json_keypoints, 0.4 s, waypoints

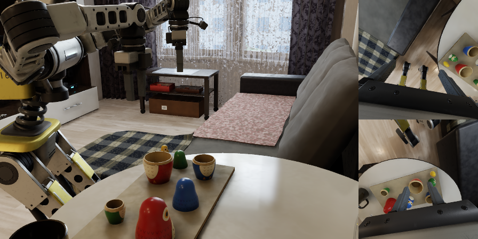R 353 -216 242, 0 0 -100, 44 90 0, 46. L 472 40 278, 0 0 -100, 0 -100 0, 110. Base. Camera 490 -1098 458, -2 95 -31, 100 1 -3
{"right": {"points": [353.2, -215.9, 362.4, 338.1, -245.7, 242.5, 367.2, -186.6, 242.3]}, "left": {"points": [471.9, 39.8, 397.7, 472.0, -25.1, 277.6, 472.0, 104.9, 277.7]}, "base": [0.0, 0.0, 0.000]}

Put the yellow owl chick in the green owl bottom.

{"right": {"points": [380.2, -195.4, 325.2, 349.1, -206.0, 205.2, 411.4, -184.8, 205.2]}, "left": {"points": [472.0, 40.0, 397.6, 472.1, -25.0, 277.7, 472.0, 105.0, 277.6]}}
